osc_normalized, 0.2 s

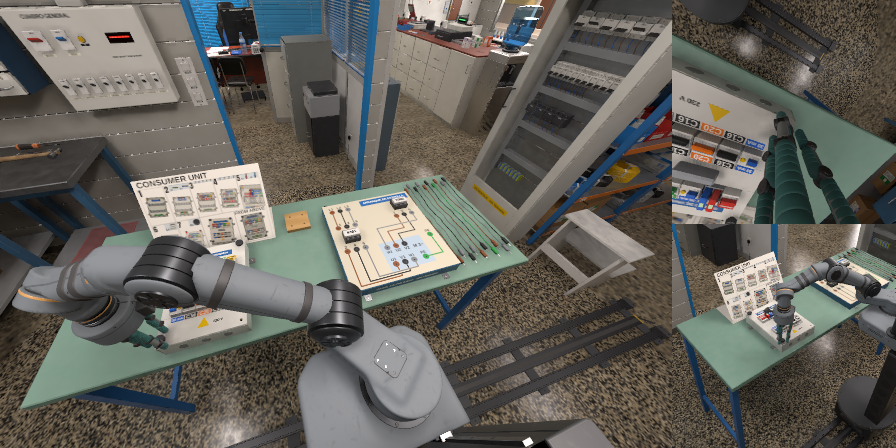R 341 542 77, 2 0 -100, -93 38 -2, 35. Base. Camera 16 145 737, 65 -21 -73, -30 -95 0

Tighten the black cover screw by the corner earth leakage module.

[-0.001, 0.001, 0.002, -0.015, 0.004, 0.589, 0.45, 0.000, 0.000, 0.000]
